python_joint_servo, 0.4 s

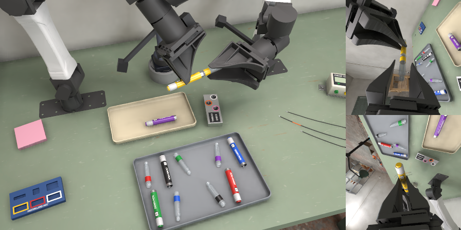R joints 66 -8 99 52 96 -42, 243 -1 210, 34 50 -80, -87 -15 -47, 14. L joints 23 -49 162 -13 51 90, 230 73 209, 46 -88 -13, -15 7 -99, 40. Camera 731 -139 714, -61 14 -78, 24 97 -1
right.servo_j([1.160, -0.136, 1.723, 0.915, 1.681, -0.734])
right.gripper.move(0.014)
left.servo_j([0.409, -0.861, 2.824, -0.224, 0.899, 1.564])
left.gripper.move(0.040)

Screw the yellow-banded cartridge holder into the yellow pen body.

right.servo_j([1.160, -0.135, 1.723, 0.916, 1.678, -0.734])
right.gripper.move(0.004)
left.servo_j([0.413, -0.868, 2.823, -0.219, 0.905, 1.566])
left.gripper.move(0.004)
